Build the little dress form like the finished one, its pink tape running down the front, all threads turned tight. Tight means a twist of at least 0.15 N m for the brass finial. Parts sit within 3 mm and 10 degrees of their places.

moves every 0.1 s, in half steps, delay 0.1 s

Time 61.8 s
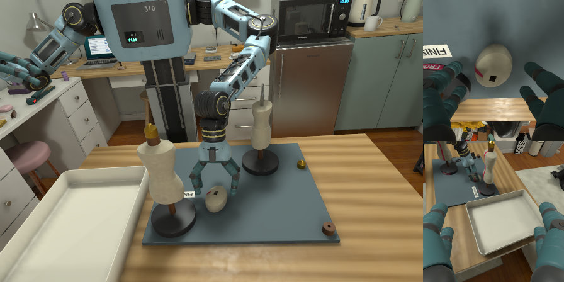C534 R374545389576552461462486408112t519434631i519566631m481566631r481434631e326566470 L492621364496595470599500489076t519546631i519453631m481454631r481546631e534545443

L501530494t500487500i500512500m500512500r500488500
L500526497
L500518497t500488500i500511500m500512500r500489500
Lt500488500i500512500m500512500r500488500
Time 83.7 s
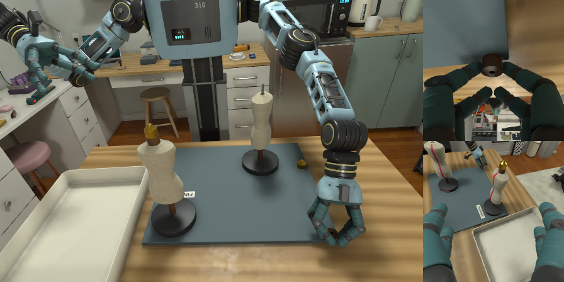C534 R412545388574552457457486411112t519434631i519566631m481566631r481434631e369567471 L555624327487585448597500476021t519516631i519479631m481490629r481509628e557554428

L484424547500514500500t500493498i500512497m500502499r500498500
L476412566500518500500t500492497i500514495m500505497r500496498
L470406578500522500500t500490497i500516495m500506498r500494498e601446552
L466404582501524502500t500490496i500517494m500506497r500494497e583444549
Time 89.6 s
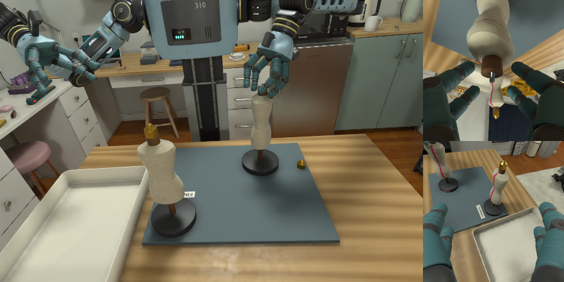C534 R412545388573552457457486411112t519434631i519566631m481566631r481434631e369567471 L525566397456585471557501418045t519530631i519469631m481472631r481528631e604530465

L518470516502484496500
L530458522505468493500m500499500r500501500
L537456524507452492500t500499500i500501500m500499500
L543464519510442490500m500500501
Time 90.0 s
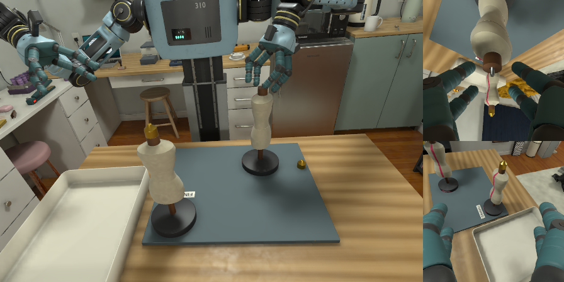C534 R412545388574552457457486411112t519434631i519566631m481566631r481434631e369567471 L527561398460586469564501423044t519530631i519470631m481471631r481529631e604528468

L547476514512436490500m500501500
L551490505515434490500
L554502503515432493500
L557514498515432493500
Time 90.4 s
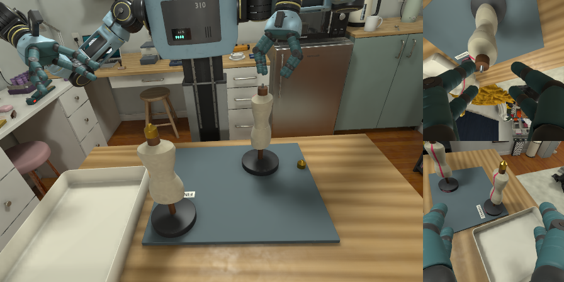C534 R412545388574552457457486411112t519434631i519566631m481566631r481434631e369567471 L536556401478590463587501451043t519529631i519470631m481471631r481530631e605527469

L560522495515430493500
L561534490515432496500m500499500
L561542487516432497500
L560552485516432500500
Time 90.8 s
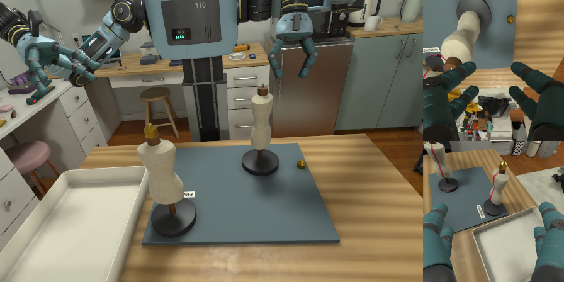C534 R412545388573552457457486411112t519434631i519566631m481566631r481434631e369567471 L546559399496594466600501491043t519529631i519470631m481471631r481530631e604527468

L559558484514432502500e494504489
L557564482513432503500e494504487
L552570481513432503500e496506483
L547574482511430504500e494510479
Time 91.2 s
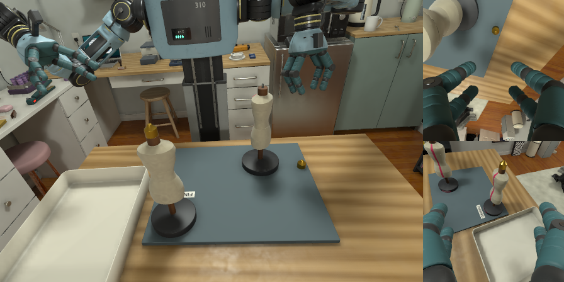C534 R412545388573552457457486411112t519434631i519566631m481566631r481434631e369566471 L557569396507597476595501531043t519529631i519470631m481471631r481530631e604528466

L543576483509432505500
L536574484508432507500
L528574487509432508500
L521574491506432508500
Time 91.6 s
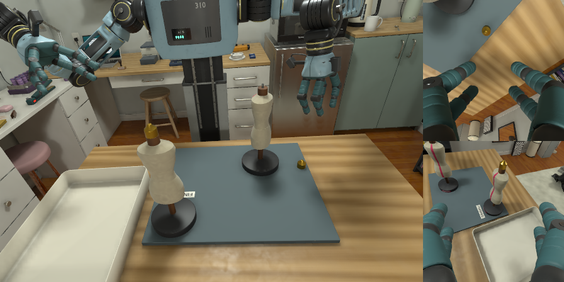C534 R412545388573552457457486411112t519434631i519566631m481566631r481434631e369567471 L565582393511598487574500567043t519529631i519470631m481471631r481530631e603531463

L516574495506432508500
L507572497505432509500
L503570500503430510500
L494568502500430510500
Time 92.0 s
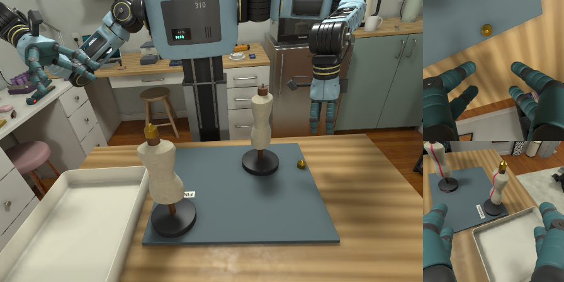C534 R412545388573552457457486411112t519434631i519566631m481566631r481434631e369567471 L568595392510599496540499592043t519529631i519470631m481471631r481530631e601534460

L488566507500432510500
L483562511500436510500
L482558512499440508500e496508495
L479556512498450507500
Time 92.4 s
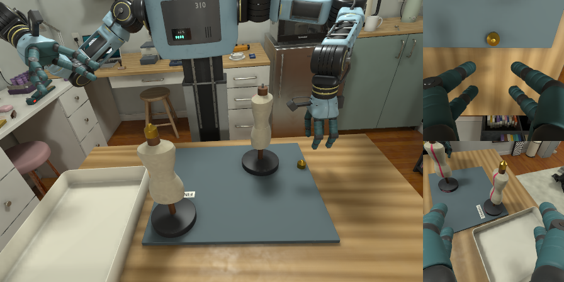C534 R412545388573552457457486411112t519434631i519566631m481566631r481434631e369567471 L566606392505600500500500600043t519529631i519470631m481471631r481530631e600538458

L482554512498460507500
L488542510498474504500
L495524507
L497510503498496501500
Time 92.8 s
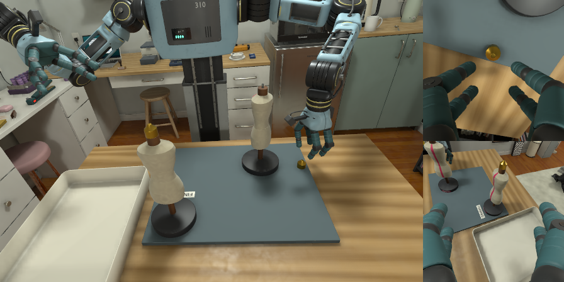C534 R412545388573552457457486411112t519434631i519566631m481566631r481434631e369566471 L563616394501600501473500596043t519529631i519470631m481471631r481530631e599539458

hold
hold
L500512500
L500524500
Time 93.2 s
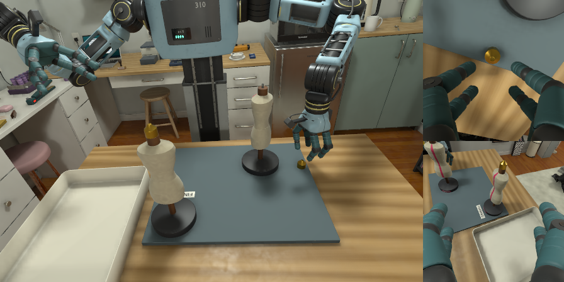C534 R412545388573552457457486411112t519434631i519566631m481566631r481434631e369566471 L563617394500600500472500596043t519529631i519470631m481471631r481530631e599540458

L500536500
L500540500
L500538500
L501536502
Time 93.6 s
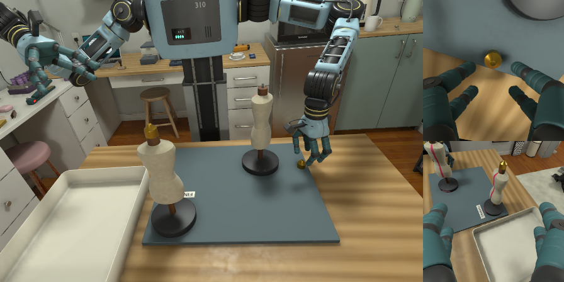C534 R412545388573552457457486411112t519434631i519566631m481566631r481434631e369566471 L563622394500600500472500596043t519529631i519470631m481471631r481530631e598542456

L500530503
L500524503
hold
hold
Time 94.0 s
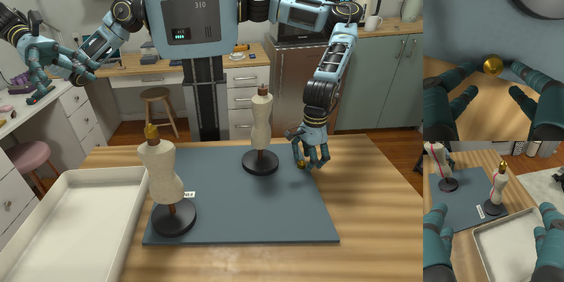C534 R412545388573552457457486411112t519434631i519566631m481566631r481434631e369566471 L563627394500600500472500596043t519529631i519470631m481471631r481530631e597544456

hold
Lt500494500i500506500m500506500r500494500
L501502502t500488500i500512500m500512500r500488500
Lt500487500i500512500m500512500r500488500
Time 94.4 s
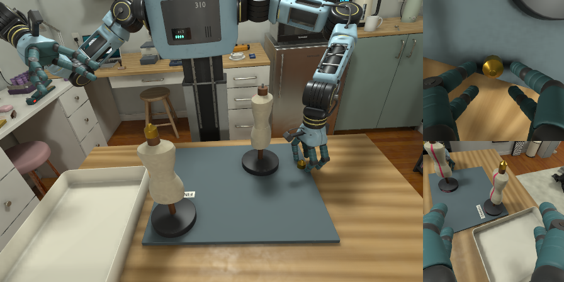C534 R412545388573552457457486411112t519434631i519566631m481566631r481434631e369566471 L563628394500600500472500596038t519527631i519473631m481473631r481527631e597544455

Lt500497500i500506500m500505500r500494500
Lt500496498i500507498m500506498r500493498
L500502500t500491496i500513495m500512495r500488495
Lt500486494i500519492m500518492r500482492
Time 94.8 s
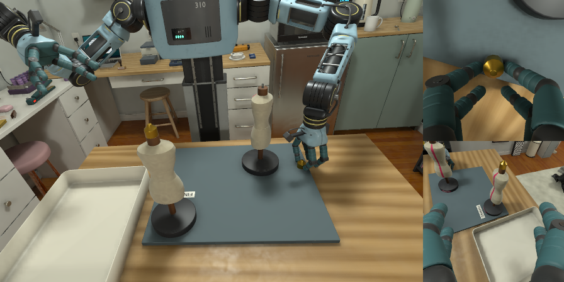C534 R412545388573552457457486411112t519434631i519566631m481566631r481434631e369566471 L563628394500600500472500596022t519519631i519481631m481483630r481517630e597544455

Lt500491498i500513496m500509497r500492497
Lt500495499i500509497m500500501r500501501
hold
Lt500494498
